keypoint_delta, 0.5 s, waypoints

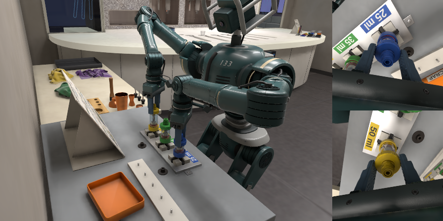R -40 411 940, 1 100 0, -45 0 -89, 44. L 64 445 747, 0 100 0, -34 0 -94, 44. Base. Camera 548, 1 41 91, 100 -3 0

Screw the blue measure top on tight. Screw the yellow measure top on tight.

R501500499481500470514500535 L498500500513499535488500467 B499500500
